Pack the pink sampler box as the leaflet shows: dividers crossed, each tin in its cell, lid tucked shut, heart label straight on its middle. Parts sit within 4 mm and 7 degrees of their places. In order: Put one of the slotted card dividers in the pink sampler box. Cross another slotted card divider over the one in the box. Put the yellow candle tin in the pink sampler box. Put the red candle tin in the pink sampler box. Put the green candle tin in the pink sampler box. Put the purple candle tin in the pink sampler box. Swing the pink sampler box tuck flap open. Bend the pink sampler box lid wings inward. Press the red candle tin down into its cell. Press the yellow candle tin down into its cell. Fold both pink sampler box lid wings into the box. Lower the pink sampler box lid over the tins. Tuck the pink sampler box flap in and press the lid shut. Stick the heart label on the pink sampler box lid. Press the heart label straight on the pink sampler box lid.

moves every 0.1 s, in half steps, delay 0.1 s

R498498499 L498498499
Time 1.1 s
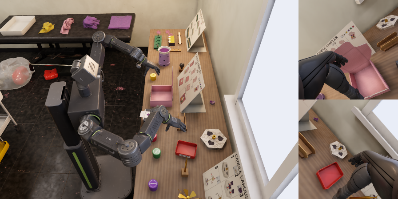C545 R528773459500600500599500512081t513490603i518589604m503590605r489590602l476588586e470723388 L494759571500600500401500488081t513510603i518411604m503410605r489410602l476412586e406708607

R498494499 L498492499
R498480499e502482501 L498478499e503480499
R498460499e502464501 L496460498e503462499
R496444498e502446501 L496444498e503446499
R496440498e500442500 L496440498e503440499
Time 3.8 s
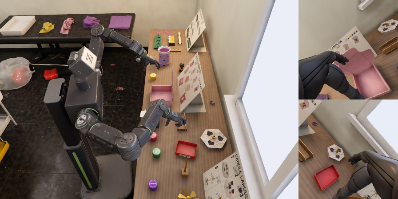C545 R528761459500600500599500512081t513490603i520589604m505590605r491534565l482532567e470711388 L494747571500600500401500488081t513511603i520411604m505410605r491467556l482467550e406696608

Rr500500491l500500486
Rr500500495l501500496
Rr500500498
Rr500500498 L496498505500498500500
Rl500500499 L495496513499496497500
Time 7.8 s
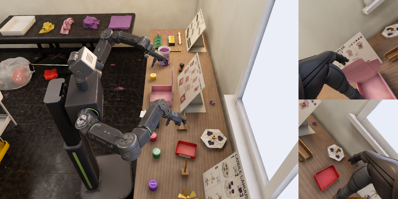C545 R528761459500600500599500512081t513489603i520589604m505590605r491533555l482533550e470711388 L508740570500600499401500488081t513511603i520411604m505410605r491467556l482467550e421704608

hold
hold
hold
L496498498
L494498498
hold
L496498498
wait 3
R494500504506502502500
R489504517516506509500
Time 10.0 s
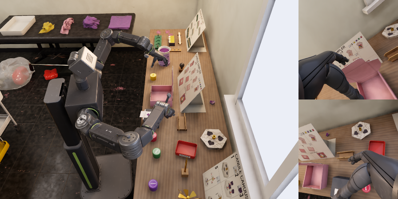C545 R517754492480529594557581486081t513489603i520589604m505590605r491533555l482533550e472712391 L508740570500600499401499488081t513511603i520411604m505410605r491467556l482467550e421704608

R594426528624636671500e512508514
R620448493625640679500
R633478460628642683500
R633512430630644684500
R622548405630646677500
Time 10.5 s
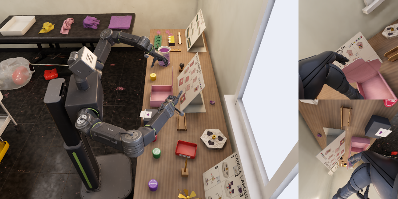C545 R541740494575482564464571561081t513489603i520589604m505590605r491533555l482533550e475713393 L508740570500600499401500488081t513511603i520411604m505410605r491467556l482467550e421704608

R599578392629646668500e510508513
R572600385624646655500e511506515
R542612388617646641500e509502515
R514614393605644624500e509502515
R489612402591638609500e508504512
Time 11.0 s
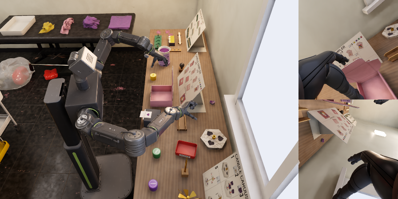C545 R559760470576564490532475591081t513489603i520589604m505590605r491533555l482533550e476714395 L508740570500600499401500488081t513511603i520411604m505410605r491467556l482467550e421704608

R470602416576630592500e508506512
R460588429561618577500e508504512
R456570445547602565500e506500511
R457554456533584551500e508504512
R464540468523564538500e505502509
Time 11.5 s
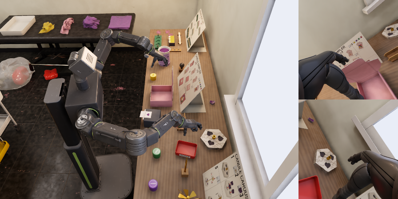C545 R551780455515599494597486520081t513489603i520589604m505590605r491533555l482533550e477715397 L508740570500600499401500488081t513511603i520411604m505410605r491467556l482467550e421704608

R474526479513544525500
R483514489
hold
hold
hold
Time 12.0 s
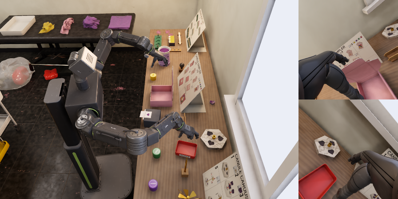C545 R547784452500600500600500495081t513489603i520589604m505590605r491533555l482533550e478715397 L508740570500600499401499488081t513511603i520411604m505410605r491467556l482467550e421704608

hold
hold
hold
R497498497
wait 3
L505510483500502500500t500498500i500504501m500502500
R498498499 L516524466t500493501i500510501m500507500
L528544442500504500500t500488501i500514501m500512500
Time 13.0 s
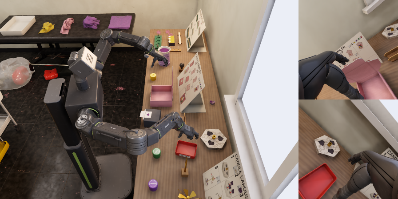C545 R547784452500600500600500495081t513489603i520589604m505590605r491533555l482533550e478715397 L508740569500600499401499488081t513509604i520413605m505412605r491467556l482467550e422704608

R498498499 L538558423502506501500t500485501i500512500m500512500
L546570411501508498500t500487500i500511500m500512500e580486458
L548576405501508498500t500488500i500511500m500512500
L548580405t500487500i500511500m500512500
L545584406498506499500t500488500i500512500m500512500
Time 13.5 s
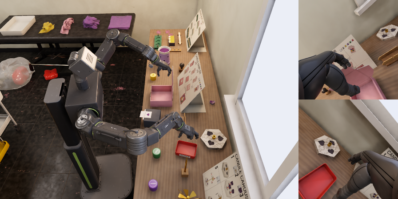C545 R547784452500600500600500495081t513489603i520589604m505590605r491533555l482533550e478715397 L517753554499600500400499492046t513490604i520433606m505430605r491467556l482467550e438702600

L545588408498508499500t500490500i500506500m500511500
L544592410t500497500i500505500m500505500e588526435
L544596414499508497500t500497500m500504500e584532433
L543600418501508498500t500497499i500504499m500502499r500499499e581540430
L539602421501508498500t501488497i499507498m500507498r500500498l500500498e574548431
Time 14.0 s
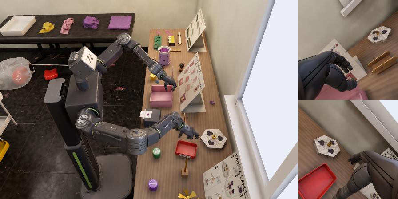C545 R547784452500600500600500495081t513489603i520589604m505590605r491533555l482533550e478715397 L527772536499600500400499497025t513480605i520443606m505442605r491467556l482467550e455707587

L538604423499508497500t500499500i501500500m500501500r500499500l500500499e570558430
L538604425499506497500i500498501l500500501e565566427
L537604427499506497500m500497501r500500501l500500501e559570425
L535604430499506497500e554576423
L534598434499506497500e544572425
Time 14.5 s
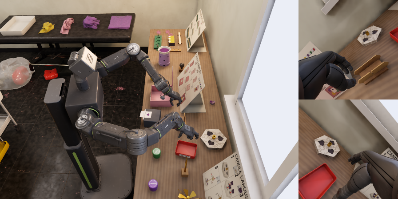C545 R547784452500600500600500495081t513489603i520589604m505590605r491533555l482533550e477715397 L535793520499600500400499502021t513477604i520444606m505444605r491466556l482467550e468719572

L529580445501506498500
L520560456
L513536475
hold
hold
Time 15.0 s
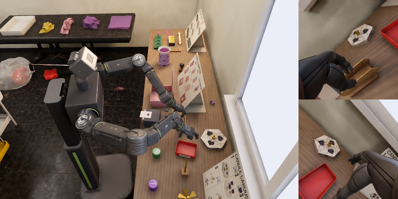C545 R547784452500600500600500495081t513489603i520589604m505590605r491533555l482533550e478715397 L540807510499600501400499505022t513478604i520444606m505443605r491466556l482467550e472728562

L497500501499500497500
hold
hold
hold
L497516501
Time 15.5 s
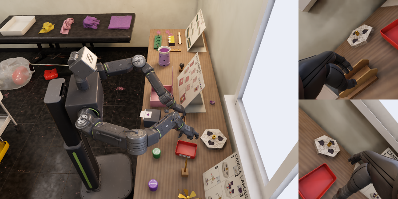C545 R547784452500600500600500495081t513489603i520589604m505590605r491533555l482533550e478715397 L540807510500600500400500505022t513478604i520444606m505443605r491466556l482467550e472728563

L498534499
L496552498
L496560498
L496556498
L496548500e502532484
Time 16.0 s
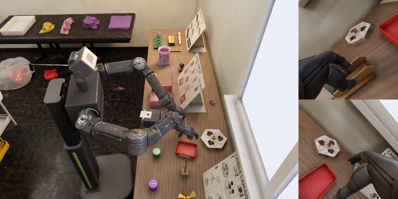C545 R547784452500600500600500495081t513489603i520589604m505590605r491533555l482533550e478715397 L540816510500600500400500505022t513478604i520444606m505443605r491466556l482467550e473735561

L497530501
hold
hold
hold
hold
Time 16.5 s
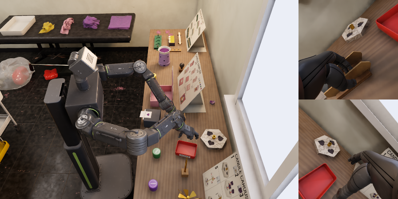C545 R547784452500600500600500495081t513489603i520589604m505590605r491533555l482533550e477715397 L540821510500600500400500505022t513478604i520444606m505443605r491466556l482467550e473737559

hold
hold
L497498503
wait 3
Lt500497500i500504500m500503500
Lt500495500i500506500m500505500
Lt500495500i500506500
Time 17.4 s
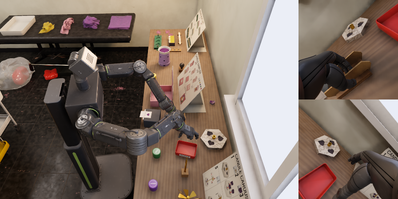C545 R547784452500600500600500495081t513489603i520589604m505590605r491533555l482533550e477715397 L540821510500600500400500505017t513476604i520447606m505446605r491466556l482467550e473737560

Lt500495500i500507500m500505500
Lt500496500i500506500m500505500
Lt500496500i500507499m500505500
Lt500496500i500506499m500505500
Lt500495500m500505500
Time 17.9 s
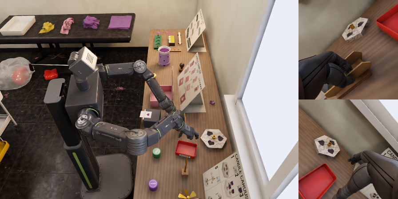C545 R547784452500600500600500495081t513489603i520589604m505590605r491533555l482533550e477715397 L540821510500600500400500505003t513470605i520456606m505453605r491466556l482467550e473737560

Lt499500500i500501500m500505500
Lt500495498i499503499m500501499
Lt501489495i498506497m500503497r500500498l500500498
Lt502484493i498508496m499505496l501500498
Lt502486495r500500497
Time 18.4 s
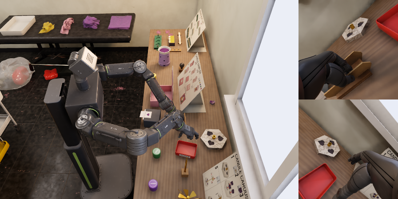C545 R547784452500600500600500495081t513489603i520589604m505590605r491533555l482533550e477715397 L540821510500600500400500505000t513467604i520456605m505456604r491466554l482467549e473737560

Li498508497l501499498
Lr500500498
Lr500500498l500500498
hold
Lt501487495i498509496r500500498l500500498
hold
R505508498500502500500 L497490501r500500498l500499498
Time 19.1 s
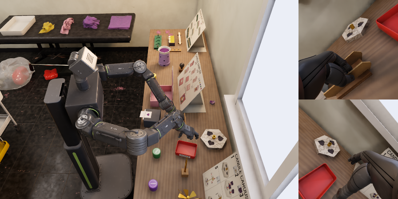C545 R547784452500600500600500495081t513489603i520589604m505590605r491533555l482533550e477715397 L540821510500600500400500505000t513467604i520456605m504456604r492467551l482467545e473737560

R516522494500506500500 L497474501
R533544488500512500500 L497450501
R552566480500516500500 L497426501r500499499l500499499
R564582477500518500500 L497408503e495438517
R569588474501520498500e532560559 L497394501
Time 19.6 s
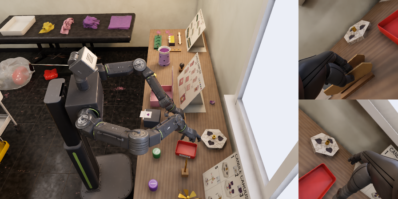C545 R553792450499600500599501489081t513489603i520589604m505590605r491533555l482533550e481721402 L540813510500600500400500505000t512467604i521457605m504455604r492466549l482465543e472731562

R562582476501518498500 L497384501
R552566480499516497500 L497374501t502487495r500499499
R534546486499512497500 L496368500
L496364500e482426512
L496364500
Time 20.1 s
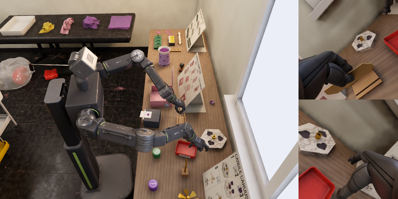C545 R564806445499600500597501478081t513489603i520589604m505590605r491533555l482533550e485730410 L540789510501600500400501505000t512467604i520457605m504455604r492465548l482465543e470716566

R500500500 L496362500
L497362501
L497362501m500505498r500499499e481442499
L497366501e481444494
L498372499e482448490
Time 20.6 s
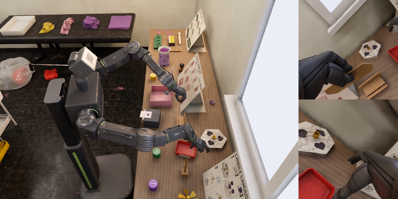C545 R565807445500600500597500477081t513489603i520589604m505590605r491533555l482533550e485731411 L540761510500600500400500505000t512467604i520457605m505455605r492464547l482465543e465702567

L496386498
L498408499
L497436501
L497464501
hold
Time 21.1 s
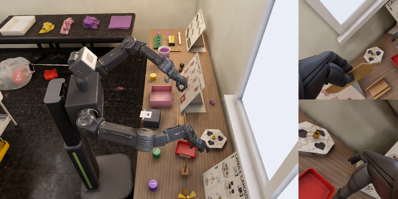C545 R565807445500600500597500477081t513489603i520589604m505590605r491533555l482533550e485731411 L540742510500600500400500505000t512467604i520457605m505455605r492464547l482465543e463696566

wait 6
R497498501
hold
Lt503487495i497509496m500506497
hold
hold
B499503502
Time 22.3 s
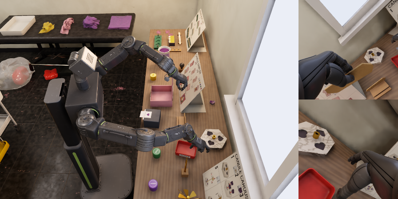C545 R565807445500600500597500477081t513489603i520589604m505590605r491533555l482533550e485731411 L540741510500600500400500505000t513467604i520457605m505455605r492464547l482465543e463696566

B498513507
B495528515
B492542522
B490552528
B489558532
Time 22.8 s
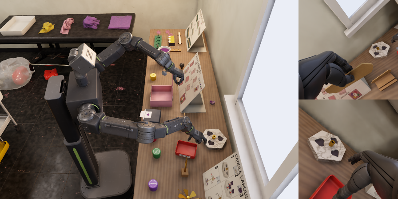C545 R562807471500600500598500483081t513489603i520589604m505590605r491533555l482533550e484730433 L533741535500600500400500499000t513467604i520457605m505455605r492464547l482465543e452696587

B488560533
B488557531
B490551528
B492541523
B495528515
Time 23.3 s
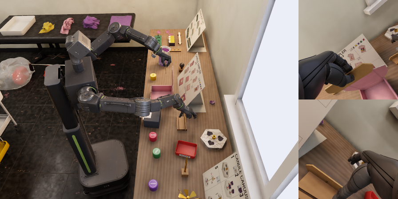C545 R552807517500600499600500493081t513489603i520589604m505590605r491533555l482533550e480731469 L517741577500600500401500488000t513467604i520457605m505455605r492464547l482465543e432696619

B498513507
hold
hold
hold
hold
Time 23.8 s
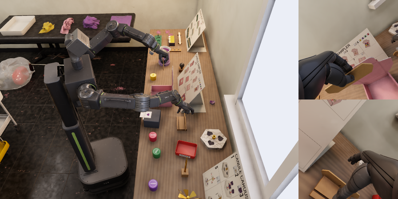C545 R552807521500600500600500494081t513489603i520589604m505590605r491533555l482533550e479731474 L516741580500600501401500487000t513467604i520457605m505455605r492464547l482465543e430696622

hold
hold
hold
hold
hold
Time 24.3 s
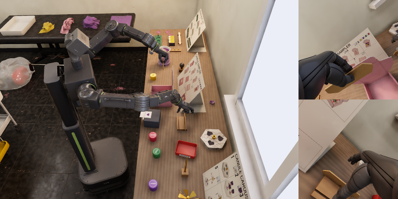C545 R551807522500600500600500494081t513489603i520589604m505590605r491533555l482533550e479731474 L516741581500600500401500487000t513467604i520457605m505455605r492464547l482465543e430696622

hold
hold
L496524500500502500500
L494552498500504500500
L491590496500508500500
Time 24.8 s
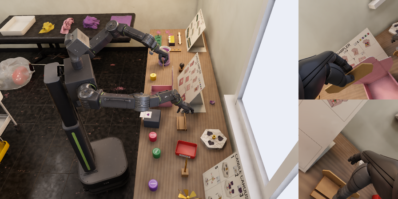C545 R551807522500600500600500494081t513489603i520589604m505590605r491533555l482533550e479731474 L515744581500600501401500488000t513467604i520457605m505455605r492464547l482465543e430697623

L489616495500510500500e514546514
L488634493498512499500
L488644493498512499500
L486646492500512500500
L486646492500512500500e520572504
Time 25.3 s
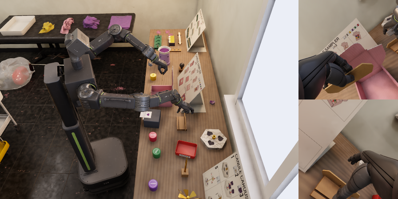C545 R551807522500600500600500494081t513489603i520589604m505590605r491533555l482533550e479731474 L514770580500600500400500495000t513467604i520457605m505455605r492464547l482465543e433708626

L486644492500512500500e520572498
L488636493498512499500t504487495e519572495
L490616494498510499500e515568495
L491590496498508499500e510554496
L493554497500506500500
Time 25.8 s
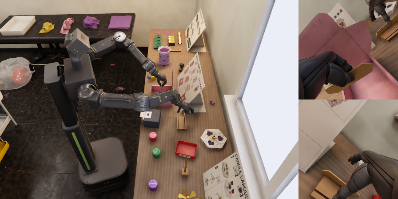C545 R551807522500600500600500494081t513489603i520589604m505590605r491533555l482533550e479731474 L512796578500600500400500503000t513467604i520457605m505455605r492464547l482465543e436722626

L494526500
hold
hold
hold
L498516499500492496500
L496534498501486492500
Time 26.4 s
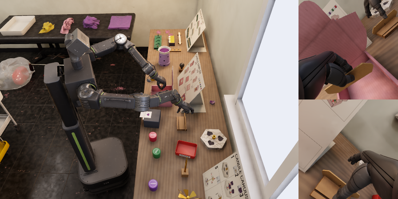C545 R551807522500600500600500494081t513489603i520589604m505590605r491533555l482533550e479731474 L512800578500600500400500505000t513467604i520457605m505455605r492464547l482465543e437724625

L496556498502482490500
L496568500501482492500
L496572500500488494500
L496570500e506552485
L496560500e507540483
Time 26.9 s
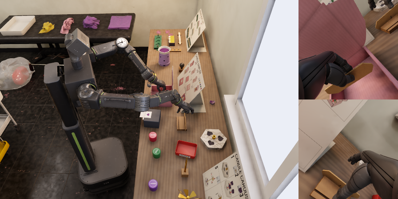C545 R551807522500600500600500494081t513489603i520589604m505590605r491533555l482533550e479731474 L512812578505600501400505494000t513467604i520457605m505455605r492464547l482465543e438734623

L497548501
L498538499
L497530501
L496522498
hold
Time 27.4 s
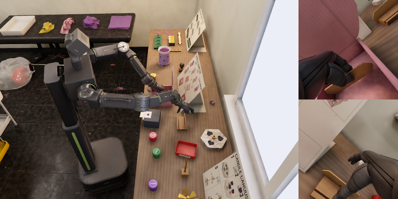C545 R551807522500600500600500494081t513489603i520589604m505590605r491533555l482533550e479731474 L512821578505600501400505494000t513467604i520457605m505455605r492464547l482465543e439739621

hold
hold
hold
hold
Lt502494498i498505498m500503499
Lt500501500i500501500m500501500
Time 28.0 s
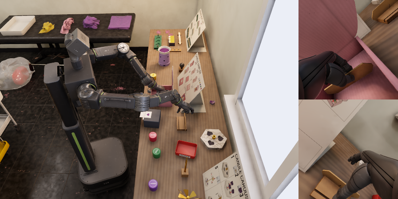C545 R551807522500600500600500494081t513489603i520589604m505590605r491533555l482533550e479731474 L512822578505600501400505494000t513467604i520457605m505455605r492464547l482465543e439740621

Li500499500m500499500
L497500501t500501500i500498500m500498500
Lt500501500i500497500m500497500
Lt500502500i500497500m500497500
Lt500505500i500493500m500495500r500501503l500501502
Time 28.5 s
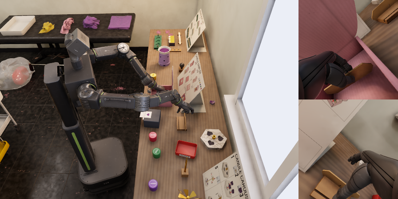C545 R551807522500600500600500494081t513489603i520589604m505590605r491533555l482533550e479731474 L512822578505600501400505494004t513470604i520454605m505453605r492464547l482465543e439740621

Lt500504500m500495500
Li500495500r500501506l501502505
Lr500501504l500500503
Lr500500503l500500503
Lr500500502l500500501
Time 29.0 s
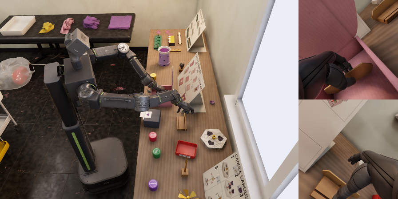C545 R551807522500600500600500494081t513489603i520589604m505590605r491533555l482533550e479731474 L512822578505600501400505494014t513474604i520448605m505447605r492466553l482466548e439740621

Ll500500501
Lr500500502l500500501
hold
Lr500501501l501501501
Rt500502501i500495501m500497500 L497494501l501501501
Rt500508501i500489501m500492500 L497478501
Rt500511501i500486501m500488500 L497454501
Rt500512501i500488500m500488500 L497424501e500448511
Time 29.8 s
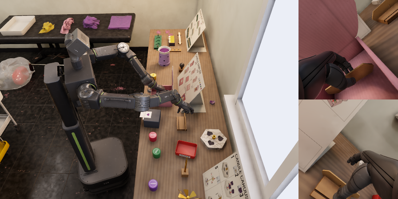C545 R551807522500600500600500494071t513497604i520578606m505582605r491533555l482533550e479731474 L511819578505600501400505494014t513474604i520448605m505447605r492466555l482467550e438738622

Rt500512500i500489500m500488500 L497402507500498500500
Rt500512500i500489500m500488500 L489406537500494500500
Rt500511500i500489500m500488500 L482424570499488502500
Rt500511500i500488500m500488500 L473456606498482504500e455464561
Rt500510500i500494500m500489500 L468480625498478504500e446480567
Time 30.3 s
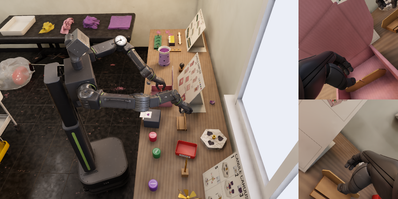C545 R551807522500600500600500494037t513513605i520561606m505564605r491533555l482533550e479731474 L510803587505600501401505488014t513474604i520448605m505447605r492467555l482467550e434727630

Rt500509500i500495500m500495500 L466498633498476504500e446490562
Rt500504500i500498500m500497500 L466504635498476504500e442498561
Rt500500499 L466506635498476504500e445498553
Rt500501500 L465506637499476502500e442500552
Rm500499500 L465506637501476503500e447500543
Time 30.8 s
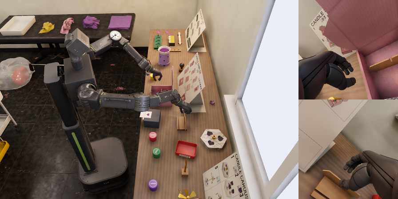C545 R551807522500600500600500494024t513520604i520556606m505557605r491533555l482533550e479731474 L503804614503600500404503472014t513474604i520448605m505447605r492467555l482467550e422725643

L466506635501476503500e443514543
L467506631500476504500e445518538
L468506625498478504500
L472504603499482502500
L478502580499486502500
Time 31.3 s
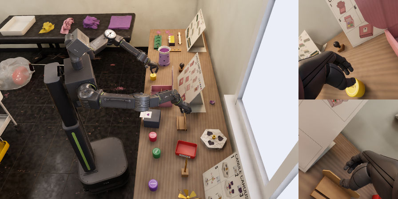C545 R551807522500600500600500494022t513522605i520556606m505557605r491533555l482533550e479731474 L497805640501600500410500457014t513474604i520448605m505447605r492467555l482467550e410728651

L485500548
hold
hold
hold
hold
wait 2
